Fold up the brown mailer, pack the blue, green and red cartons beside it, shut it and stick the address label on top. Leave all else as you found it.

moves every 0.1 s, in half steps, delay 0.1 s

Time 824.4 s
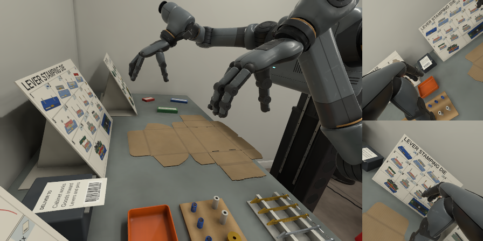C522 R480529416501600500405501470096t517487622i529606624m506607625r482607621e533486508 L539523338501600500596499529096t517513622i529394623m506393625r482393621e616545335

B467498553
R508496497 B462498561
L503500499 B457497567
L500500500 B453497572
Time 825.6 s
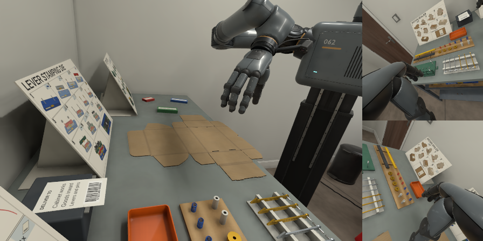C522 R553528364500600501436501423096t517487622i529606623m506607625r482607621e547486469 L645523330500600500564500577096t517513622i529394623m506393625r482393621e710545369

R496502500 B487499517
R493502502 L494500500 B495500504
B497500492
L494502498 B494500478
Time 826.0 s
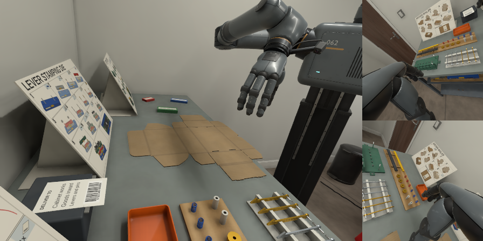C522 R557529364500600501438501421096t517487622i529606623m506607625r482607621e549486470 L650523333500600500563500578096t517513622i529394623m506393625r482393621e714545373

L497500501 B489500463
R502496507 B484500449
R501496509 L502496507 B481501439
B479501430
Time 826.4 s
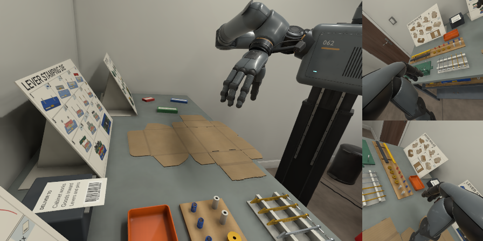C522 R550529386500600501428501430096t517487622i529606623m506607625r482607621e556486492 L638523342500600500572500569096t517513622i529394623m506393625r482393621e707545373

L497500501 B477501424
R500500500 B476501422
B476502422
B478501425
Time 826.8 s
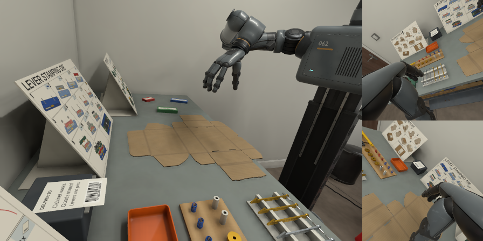C522 R544529423501600501415501448096t517487622i529606623m506607625r482607621e574486525 L620523361500600500586500552096t517513622i529394623m506393625r482393621e695545376

B479501432
B482501442
L500502496 B485501452
R500500496 B490501467
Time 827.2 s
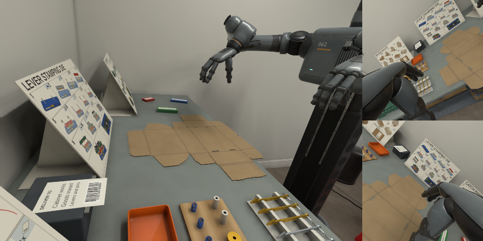C522 R546529453501600500407501464096t517487622i529606623m506607625r482607621e593486548 L610523379500600500593500536096t517513622i529394623m506393625r482393621e686545380

L501502496 B494500482
R498502495
R498502493
R500500496 L500500496
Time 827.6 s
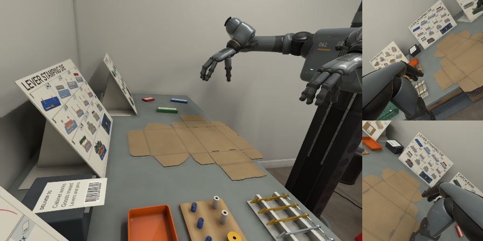C522 R547529458501600500406501467096t517487622i529606623m506607625r482607621e597486552 L608523382500600500595500532096t517513622i529394623m506393625r482393621e684545381

hold
hold
hold
hold
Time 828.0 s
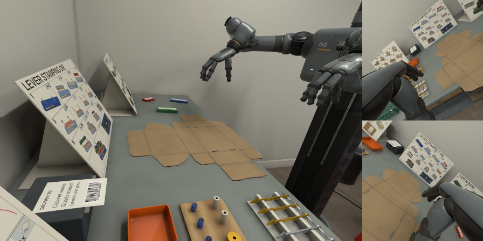C522 R547529457501600500406501466096t517487622i529606623m506607625r482607621e596486551 L609523381500600500595500533096t517513622i529394623m506393625r482393621e685545381

hold
R500504500 L500504500
R500516500e500516500 L500516500e500516500
R502532501e500534500 L502532501e500534500
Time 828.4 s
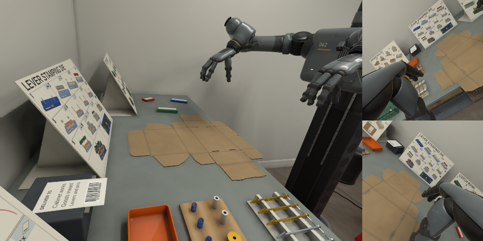C522 R547530457501600500406501466096t517487622i529606623m506607625r482607621e596487551 L609524381500600500595500533096t517513622i529394623m506393625r482393621e685547381

R500544500e500544500 L500544500e500544500
R498544499e500542500 L498544499e500542500
R500536500e500538500 L500536500e496538499
R502518501e500524500 L502518501e494524498
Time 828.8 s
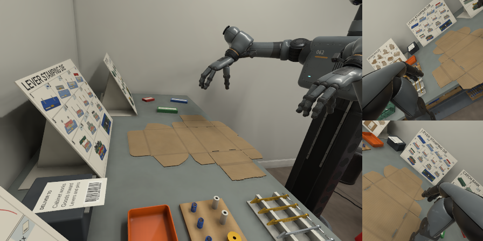C522 R547539457501600500406501467096t517487622i529606623m506607625r482607621e596496551 L608534381500600500595500533096t517513622i529394623m506393625r482393621e685556381

hold
R500498500
hold
hold
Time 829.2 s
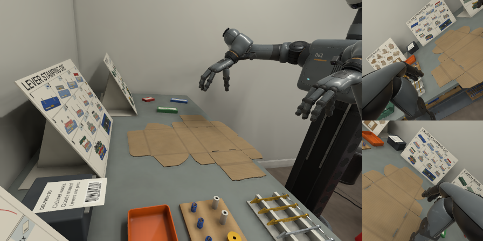C522 R547540457501600500406501467096t517487622i529606623m506607625r482607621e596497551 L609534381500600500595500533096t517513622i529394623m506393625r482393621e684557380

hold
R501502496498500499500
R505500491493502495500
R508498484486504491500
R509496476480504486500
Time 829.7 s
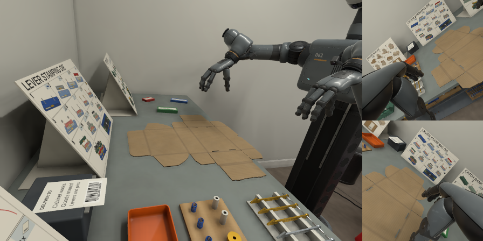C522 R548540455504600495405502468096t517487622i529606623m506607625r482607621e596498551 L609534381500600500595500533096t517513622i529394623m506393625r482393621e684557380

R511494470473506481500
R514492463466508476500
R514484458461512472500e501518496
R512474453455514468500e503516499
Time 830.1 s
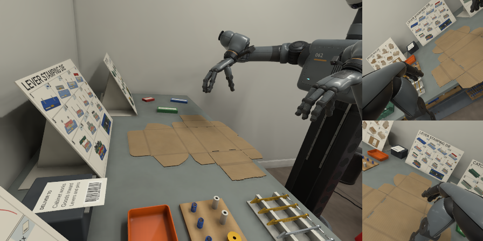C522 R551538447520594472405512472096t517487622i529606623m506607625r482607621e597502550 L609534381500600500595500533096t517513622i529394623m506393625r482393621e684557380

R513472445450510468500e502524494
R518482432452500475500e502538488
R521486422449494483500e504546484
R517480421444496485500e506550483
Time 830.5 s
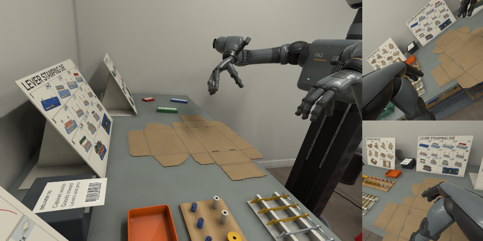C522 R555532431536572441407520468096t517487622i529606623m506607625r482607621e597509548 L609534381500600500595500533096t517513622i529394623m506393625r482393621e685556380

R511474427439502485500e511556483
R499466435436508484500e514560480 L500500500
R484464447434516483500e519562479
R468466462432524481500e522564476
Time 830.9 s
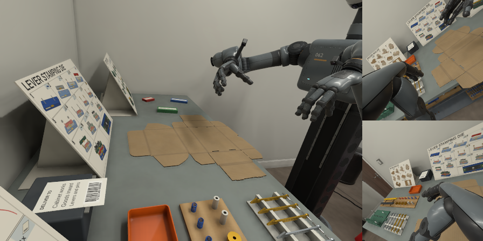C522 R555523416538533414408515465096t517487622i529606623m506607625r482607621e599521543 L609534381500600500595500533096t517513622i529394623m506393625r482393621e685556380

R450474481434534477500e526566476
R434488500437544474500e532568474
R429498518444550474500e535562475
R432510532449554472500e537556476
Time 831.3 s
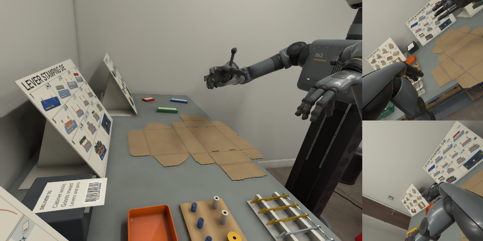C522 R541518415512486402403521485096t517487622i529606623m506607625r482607621e606534538 L608534381500600500595500533096t517513622i529394623m506393625r482393621e685556380

R439506543448556467500e532548478
R448492553447554460500e524534481
R457484561444550455500e516524485
R466498566447550450500e515520484
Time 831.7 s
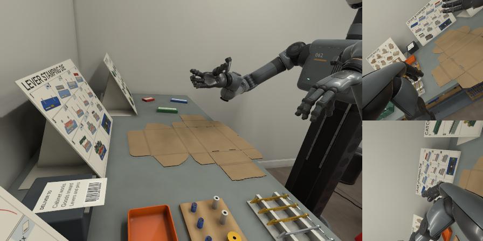C522 R528516426467453418412547509096t517487622i529606623m506607625r482607621e611542534 L608534381500600500595500533096t517513622i529394623m506393625r482393621e685556380

R476528568452550445500e515520484
R488552566458550441500e515518482
R504574563466550438500e515518482
R500580566460548431500e510514480
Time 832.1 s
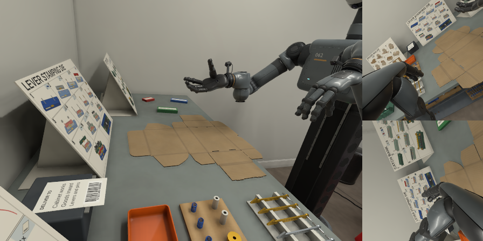C522 R523526442423458453445582516096t517487622i529606623m506607625r482607621e614546532 L608534381500600500595500533096t517513622i529394623m506393625r482393621e685556380

R477576577437552424500e499506474
R467574580419560422500e492500469
R481576566416564423500e488496470
R498570549420562429500e487496472
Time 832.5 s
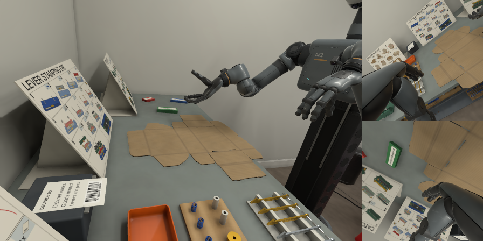C522 R517545460400500504499597477096t517487622i529606623m506607625r482607621e614547526 L608534381500600500595500533096t517513622i529394623m506393625r482393621e685556380

R502554533422560436500e486492475
R505540519425560439500e485490477
R510532506432556442500e485490477
R519524496438552444500e486490480
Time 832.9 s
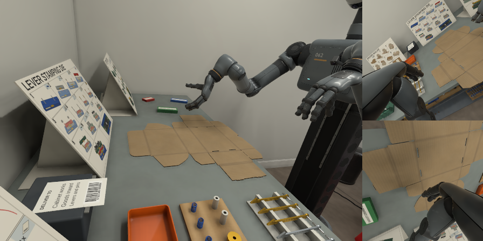C522 R520556465421553530516566426096t517487622i529606623m506607625r482607621e611545521 L609534381500600500595500533096t517513622i529394623m506393625r482393621e685557380

R524516488442548446500e490490481
R526506482447544448500e491492484
R528498478455538451500e491492486
R528494478462532453500e492494486
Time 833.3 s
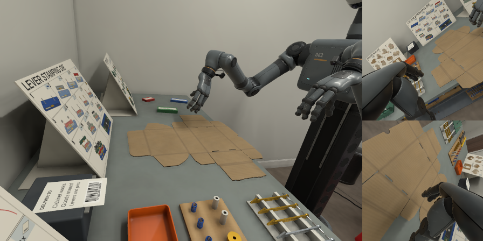C522 R527560462459588523505527404096t517487622i529606623m506607625r482607621e609543518 L609534381500600500595500533096t517513622i529394623m506393625r482393621e685557380

R525488480467528457500e494494489
R522486481471522463500e495494490
R519486484475518469500e495496492
R516486485482514474500e496496494
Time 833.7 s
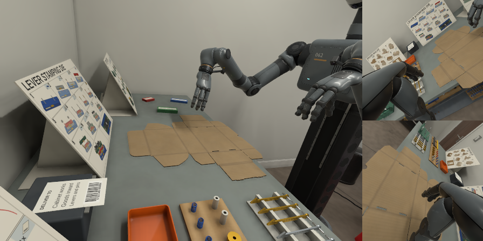C522 R533557457488599507493506400096t517487622i529606623m506607625r482607621e608542516 L609534381500600500595500533096t517513622i529394623m506393625r482393621e685556380

R512488490486510480500
R507490492491506486500
R504496495495504492500
R503498499
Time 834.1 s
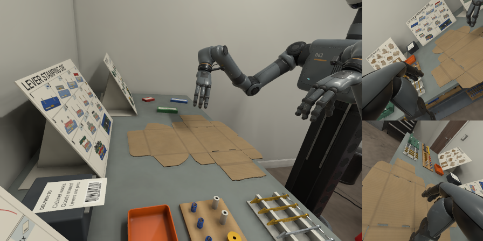C522 R535555455500600500487500401096t517487622i529606623m506607625r482607621e607542514 L608534381500600500595500533096t517513622i529394623m506393625r482393621e685556380

hold
hold
hold
R491526490500492500500 L487520517500508504500t500495501i499505501m500506500r501506500
R484556481500486500500 L471544536501516509500t500489502i499511501m500511500r501511500
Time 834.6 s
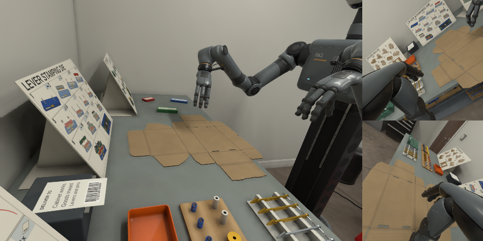C522 R535556455500600500488500401096t517487622i529606623m506607625r482607621e607541514 L608534382500600500595500532096t517513622i529394624m506393625r482393621e686557381

R477580476500482500500 L457566556502526511500i499511501m500512500r501512500
R473590475502482501500 L447580572502532516500t500488500i499512500m500512500r501512500
R477586483500488500500 L449582583501532520500t500489500i499512500m500512500r501512500
R482574491499496502500 L455580594501532524500t500490500i499511500m500512500r501512500
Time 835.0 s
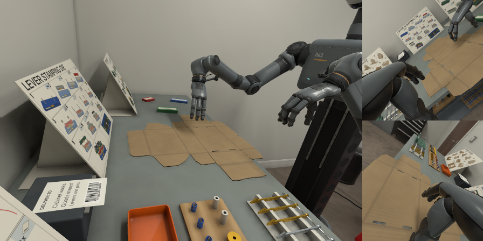C522 R530573450501600501501501400096t517487622i529606623m506607625r482607621e605538510 L598549395491600502599509513073t517498624i528409625m506408625r483409621e696560386

R489550496 L463574602501532526500t500497500i500501500m500501500r501506500
R494528498 L467566607502530529500t500486500i500506500m500503500r500504500
R498512499 L474554612500526532500t500497500i500503500m500503500
L482544615500524534500t500497500m500505500
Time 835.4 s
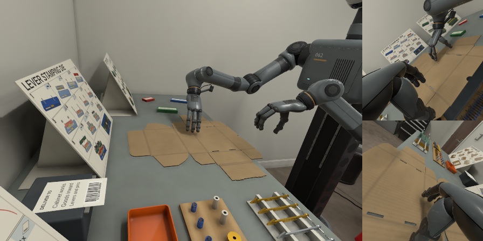C522 R528583449500600500501500400096t517487622i529606623m506607625r482607621e604538508 L590564417473596506596527491054t517487624i527418625m506415625r484418621e705562393

L488542603502520535500t500493499i500506500m500504500r500501500
L489550584502516533500t500501500i500500499m500501500
L488564553503510527500t500502500i500499500
L489572524505504521500
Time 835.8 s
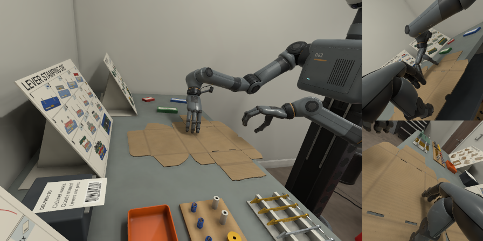C522 R528583449500600500501500400096t517487622i529606623m506607625r482607621e604538508 L587574437453587511585549479048t517484624i526421624m506419625r484419621e713563401

L493560508505502515500
L497540503503500510500
L499520502
hold
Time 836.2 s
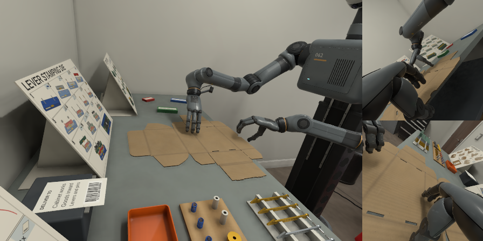C522 R528583449500600500501500400096t517487622i529606623m506607625r482607621e604538508 L585585439445582514580557479052t517487624i527419625m506419625r484419621e716563406

hold
hold
R500506500
R500512500
R500514500
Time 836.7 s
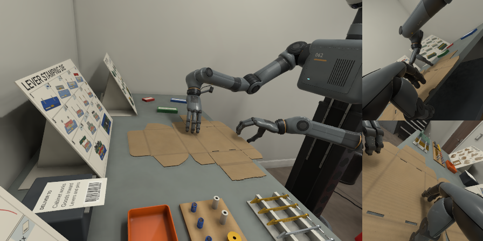C522 R528584449500600500501500400096t517487622i529606623m506607625r482607621e604538508 L585585439445582514580557479052t517487624i527419625m506419625r484419621e716563406

R500514500
R500516500
R500520500
R500524500
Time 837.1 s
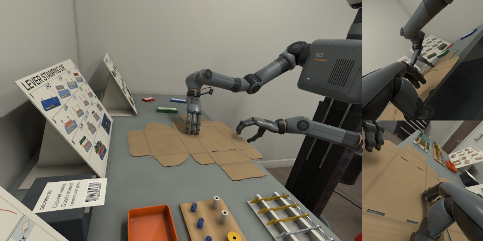C522 R528585449499600499501499400096t517487622i529606623m506607624r482607621e605538508 L586585439445582514579557479052t517487624i527419625m506419625r484419621e716563406

R499528502
R499530502
R499532502m500501502
hold
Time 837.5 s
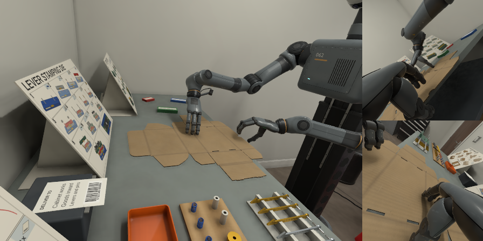C522 R528586449498600497501497400096t517486622i529606623m506606623r482607621e605538508 L586585439444582514579557479052t517487624i527419625m506419625r484419621e716563406

hold
R499534502m500502502 L480504497
R499536502t500502501 L464506493
L450506490
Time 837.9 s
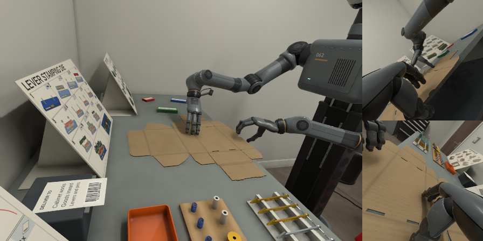C522 R528585448498600497501497400096t517486621i529606623m506606624r482607621e605538508 L583585439444582514579557479052t517487624i527419625m506419625r484419621e713564406

Rm500503502 L442502489503498499500
L450484491501492496500
Rm500504501 L462462494500486496500e465504514
R501538503t500503501 L465446491500480496500t499495500e463502507
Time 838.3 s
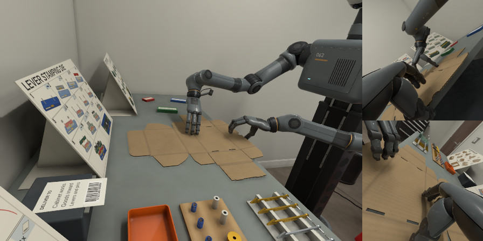C522 R527585448498600497501497400096t517486621i529606623m506609625r482607621e605538508 L575582437445583511581556484059t517494623i527419625m506419625r484419621e704565407

L460440487500476494500t499492500e450500502
Rt500504501m500500501 L446446484499474491500t499488500e435498496
L434458481499474491500t499487500e420494486
Rm500499501 L427478478500476489500t500487500e411488475
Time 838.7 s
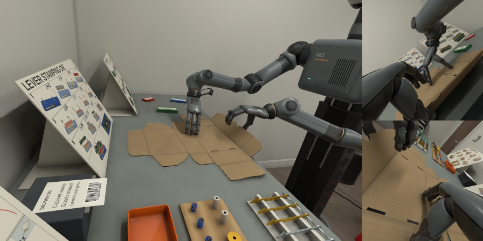C522 R527585448498600498500498400096t517486621i529606623m506609625r482607621e605538508 L566571434449586501586551499058t516493623i527419625m506419625r484419621e691564406

Rt500505502 L424494475501480487500t501487500e405480468
Rm500498501 L425512478501484485500t502487500e409472463
R503538503 L431524480501488485500t503488500e418466462
Rm500497501 L444528483501492487500t503488500e436468465
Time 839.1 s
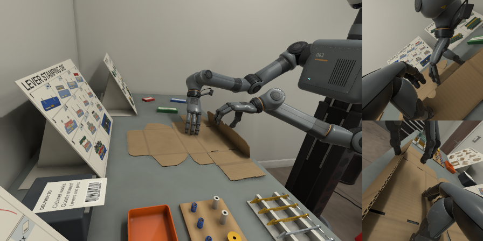C522 R527586448498600497500497400096t517487622i529606623m506610624r482607621e605538508 L552572429459591496590542511052t516487624i527419625m506419625r484419621e673559399

L458528486499496491500t502490499e456474468
Rm500496502 L474524490500498494500t501493499e473484475
R503538503t501505501m500495502 L482522491e486490482
R503540503m500494502 L486522492500500500500e497496490
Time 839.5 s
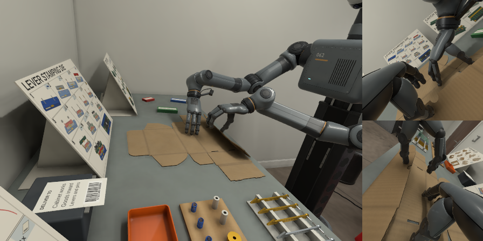C522 R527586448497600497500497400096t516487622i529606623m506610624r482607621e605538508 L548574428463593495592537513052t517488623i527419625m506419625r484419621e666555394

Rm500493503
hold
R502542501m500492503
hold
Rm500491503
Rt501506502m500490503 L486520492t502490500
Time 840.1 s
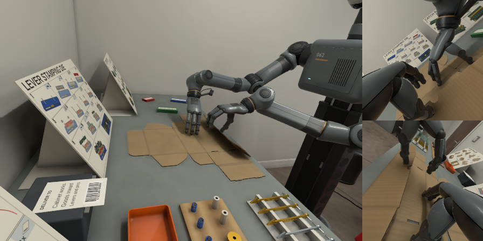C522 R527586448497600497500497400096t517486621i529606623m506610624r482607621e605538508 L548574428464593495592537513052t516488623i527419625m506419625r484419621e665555393

Rt501507502
Rt502508502m500490503
Rt501509503m500490503
Rt502510503m500489503
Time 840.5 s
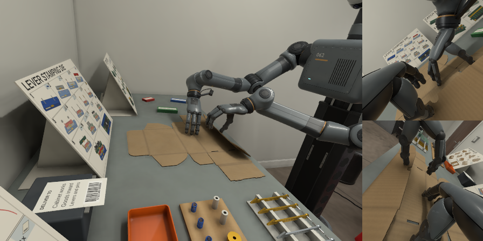C522 R527586448497600497500497400096t517486621i529606623m506609624r482607621e605538508 L548574428463593495592537513052t517487624i527419625m506419625r484419621e665555393

hold
Rt501509502m500488503
hold
Rt501508502
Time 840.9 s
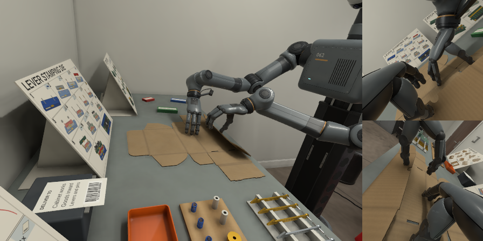C522 R527586448497600497501497400096t517486621i529606623m506609624r482607621e605538508 L548574428463593495592537513052t517487624i527419625m506419625r484419621e665555393

Rt501507502m500487504
Rt501506501
hold
R503544503t500506501m500486503
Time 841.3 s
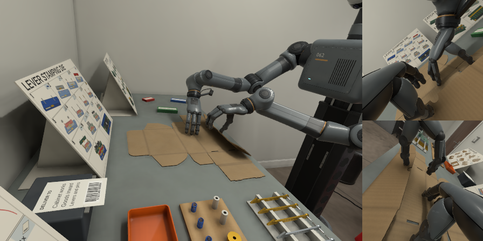C522 R527585448497600497501497400096t517486621i529606623m506609625r482607621e605538508 L548574428463593495592537513051t517487624i527419625m506419625r484419621e665555393

R503544503 Lt502492499
hold
Rm500485503
Lt501492499
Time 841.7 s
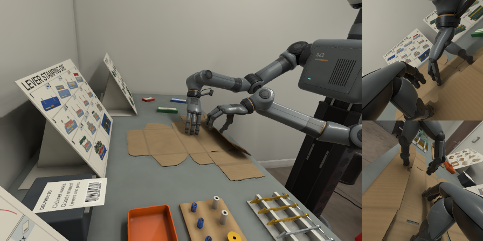C522 R527585448497600497501497400096t517487621i529606623m506609625r482607621e605538508 L548575427463593495592537513051t517487623i527419625m506419625r484419621e666555393

hold
Rm500485503
Rt500506501m500484502 Lt501492500
hold
R502528505t500516504i499495502m500489501r500495500 L497508497499502502500t500492500i500505500m500505500r500505500
R501500509t500521503i499489501m500486500r501489500 L508496501500502506500t500494500
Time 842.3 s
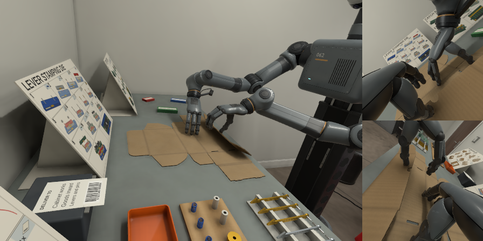C522 R527585448497600497500497400096t517487621i529606623m506608624r482607621e605538508 L548575427463593495592537512051t517487623i527419625m506419625r484419621e666555393

R501466515507502494500t500520502i499489501r501488500 L528484506499504513500i500505500m500505500r500505500
R502430516504510495500t500513500i499489499m500488500r501488500 L548476514498508516500t500495500i499506500m500505500r500505500
R514422518500522496500t500509500i499490500m500489501r501488500 L556478515500510511500t500497500i499506500m500505500r500505500
R531452525498540495500t500503500i499488500m500488500r501488500 L545492511503506499500t500502500i499506500m500505500r500505500
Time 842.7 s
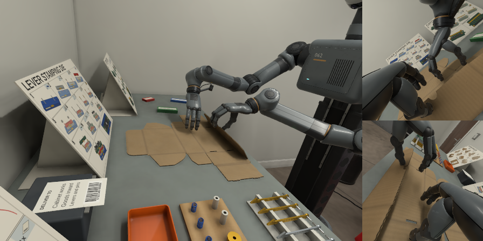C522 R528576451501600500495500400068t517508623i528591625m506593624r483592621e606540511 L554571430456590497589544508038t517481623i526427625m506426625r485426621e675558391

R539480532497552490500t500503500i499494500m500495500r500495500 L528510506504500489500i499506500m500505500r500505500
R539490532495558490500t500502500i500496500m500495500r500496500 L514518503505498482500i499506500m500505500r500505500
R541492533495558490500t500505500i500498500m500498500 L511518500505498481500i499506500m500505500r500505500e491496496
R547490535495558490500t501517498i499491499m500494499 L511516498506496479500i499506500m500505500r500505500
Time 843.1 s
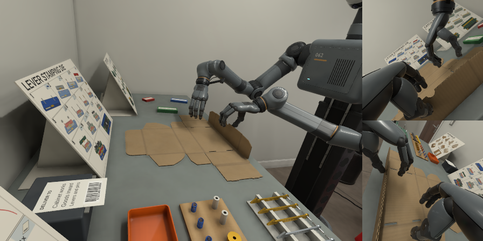C522 R536570457506600496458498409054t517512624i527582625m506583625r484583621e619552517 L560572431464593500593536509034t517483623i525434625m506432625r486432621e675558390

R546490537497558490500t500502500i500498500m500499500r500499500e563538520 L513518499506496479500i499506500m500505500r500505500
R546492537497556490500t500495500i500501500e560530527 L511518500506496479500i499506500m500505500r500505500
R547494539495554490500e560526521 L511518500506496479500i499507500m500505500r500505500
R547498539495554490500t500495500e558522527 L511518500506496479500i499507499m500505500r500505500
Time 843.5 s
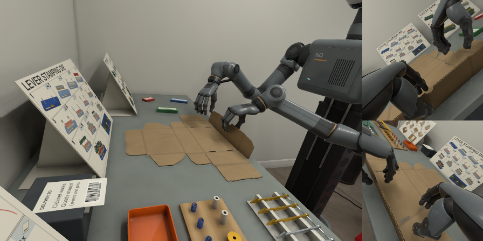C522 R546568465509599489424500435049t517515623i527580625m506581625r484582621e633559522 L563576431478598503597521514027t517483623i525442625m506438625r486438621e673557391

R535518533498542493500e548516531 L511518500506496479500i499506499m500505500r500505500
R516548525500524496500e538510525 L510516497506496479500m500506500r500506500
R500564517500510496500 L509514499505498482500i500501500m500506500r500506500
R493562512 L506514500503498486500t500493500i500501500m500501500r501507500
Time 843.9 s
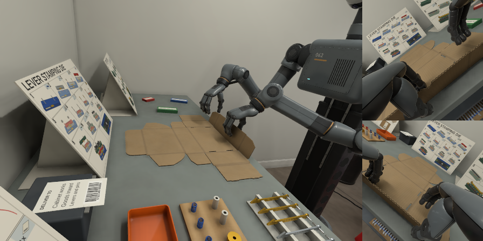C522 R552574471510598484410503457052t517512623i527580625m506581625r484582621e642561527 L566579430493599507598505517020t517483623i524448625m506445625r487445621e670557393

R495544507 L504510500503498493500t501483498i499507497m500501498
L503504499501500496500t502473493i499513494m500504496r500504500
Lt503470490i499516492m500507496
R500500500 Lt502479492i499514492
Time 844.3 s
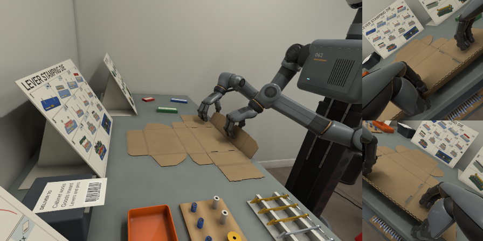C522 R551581473511598484410504458052t517512623i527581625m506581625r484582621e643562527 L567581430499600509598500518001t518468621i524451623m506449622r487451621e670557394

Lt502479492i498519492m500506498r500501499
Lt502478492i498520491m500506498
Lt502477492i498521490m500507498r500501500
Lt503475491m500507498
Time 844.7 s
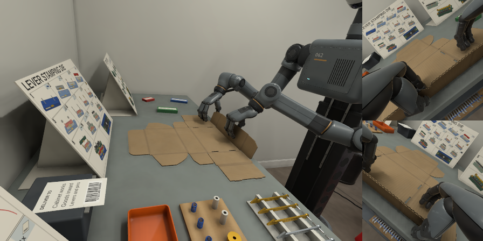C522 R551581473511598484410503457052t517512623i527581625m506581625r484582621e643562527 L566581430498600509598500518000t517467622i523453624m506453622r487452621e670557394

hold
hold
hold
R504490500499502502500 L500512500
R509482499497504503500 L500518500
